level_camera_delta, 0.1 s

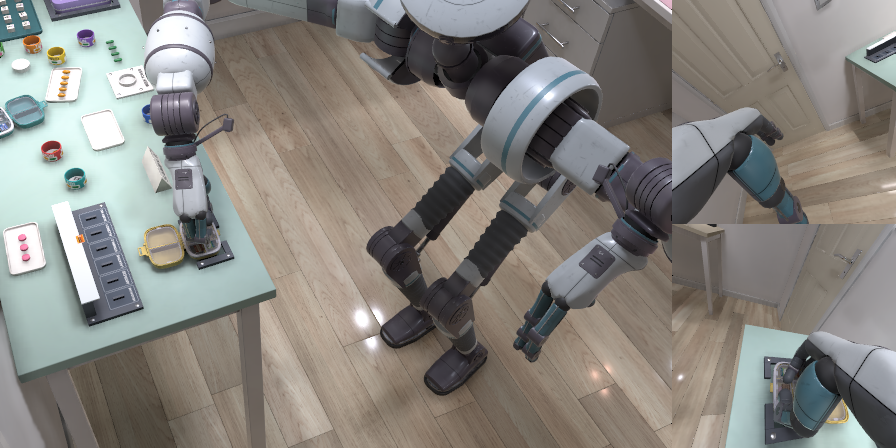R -214 1243 1086, 16 99 5, -1 5 -100, 2, tips 24 42 133, 26 75 136, 8 54 93. L 379 979 693, 0 100 0, 79 0 62, 119, tips 21 14 152, 30 -130 154, 6 -130 154. Base. Camera 2066, 3 74 67, 100 -4 0

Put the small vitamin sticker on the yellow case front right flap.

R497487500499498501510t500493500i499507499m500500500 L500500500 B500500500
